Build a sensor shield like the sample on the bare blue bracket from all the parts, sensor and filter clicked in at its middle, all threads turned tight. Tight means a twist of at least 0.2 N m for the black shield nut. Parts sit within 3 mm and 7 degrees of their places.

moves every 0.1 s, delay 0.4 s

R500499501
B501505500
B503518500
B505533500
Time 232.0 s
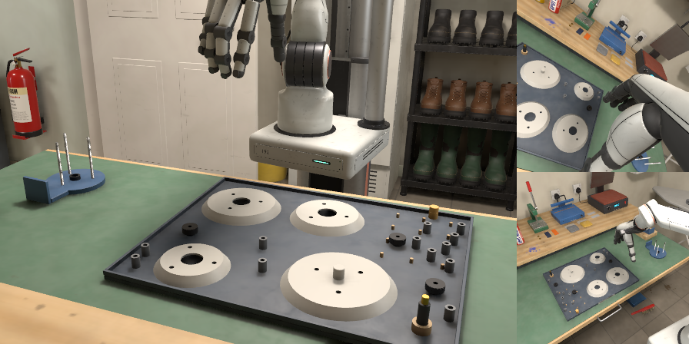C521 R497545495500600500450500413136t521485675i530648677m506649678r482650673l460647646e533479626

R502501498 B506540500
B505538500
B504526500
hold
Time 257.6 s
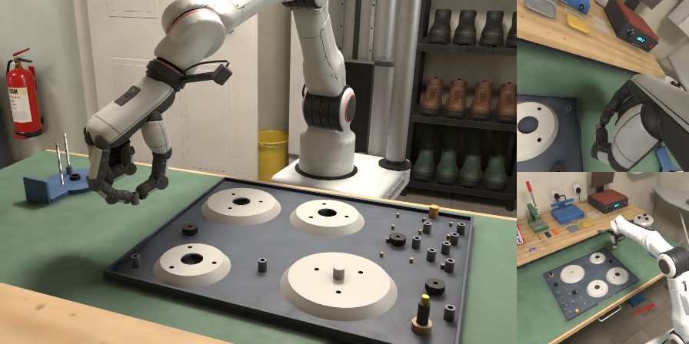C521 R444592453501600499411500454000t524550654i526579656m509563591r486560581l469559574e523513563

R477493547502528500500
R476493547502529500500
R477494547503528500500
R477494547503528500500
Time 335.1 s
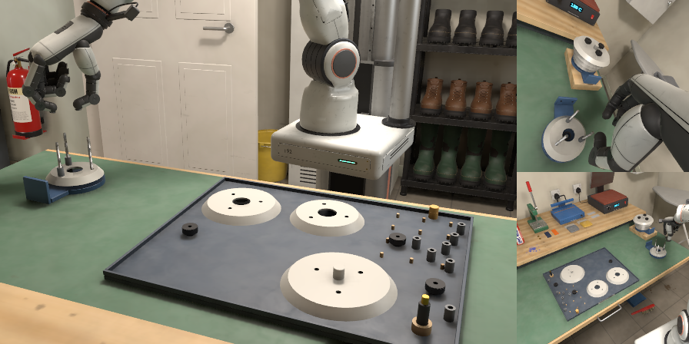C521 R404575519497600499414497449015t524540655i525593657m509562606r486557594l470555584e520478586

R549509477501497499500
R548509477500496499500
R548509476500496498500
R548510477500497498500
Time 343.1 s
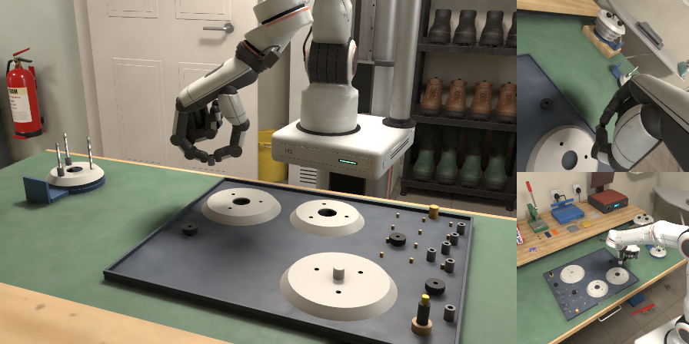C521 R470589487502600500401502513000t524549655i526578657m509563592r485559582l469558574e535477574

R452494525501516501500
R452494525501516501500
R453494525500516502500
R453495525500515502500
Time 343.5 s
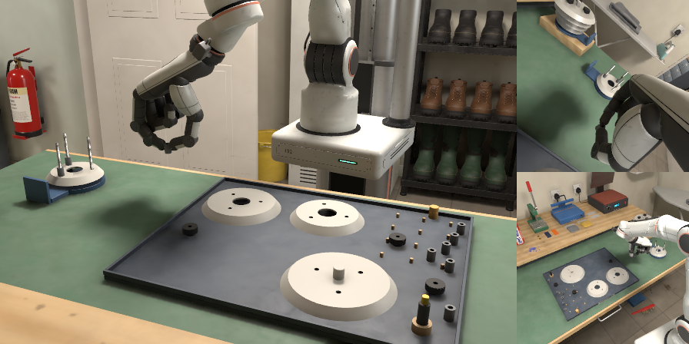C521 R449587498502600500407502536000t524549655i526578657m509563592r485559582l469558574e528479572

R454494524501515501500t502504499r500501499
R457495522501514501500
R464496519501512501500
R476497514501508501500
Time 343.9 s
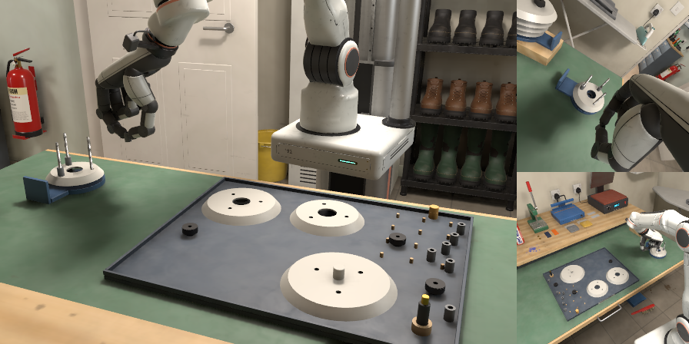C521 R428584508501600499418501557000t524549655i526578657m509563592r485559582l469558574e519482568

R487497507500504501500
hold
hold
R501500500501500501500
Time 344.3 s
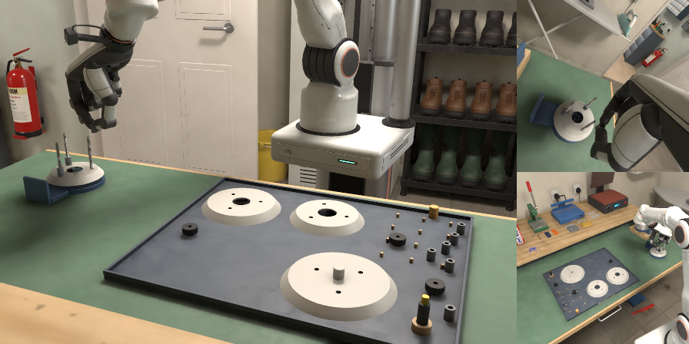C521 R413583516502600500429501571000t525549655i526578657m509563592r486560582l469558574e510487565

hold
hold
hold
hold
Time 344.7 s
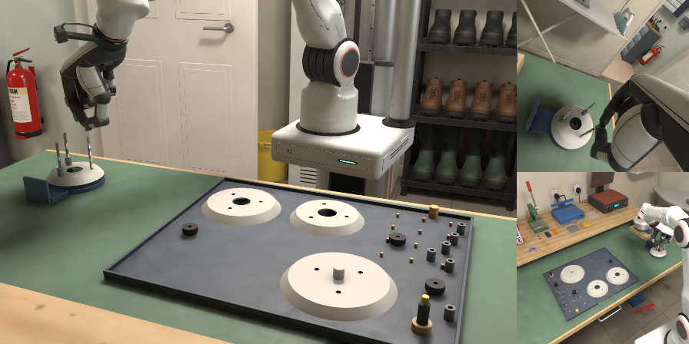C521 R412583516501600500430500571000t525549655i526578657m509563592r486560582l469558574e510487565

R502499501
hold
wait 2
R500500501500500501500
R500502500500500502500
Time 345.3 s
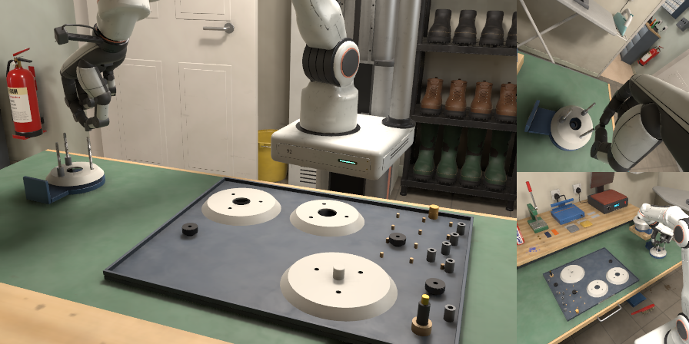C521 R412583516501600501430500571000t525549655i526578657m509563592r486560582l469558574e510487565

R500503500501500502500
R500504500501500502500
R500504500501500502500
R501503501
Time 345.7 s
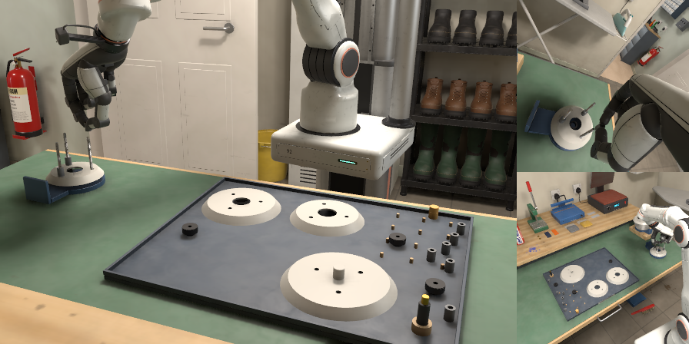C521 R412583516499600501430499571000t525549655i526578657m509563592r486560582l469558574e510487565

R501503501
R501503501
R500504501
R500504500
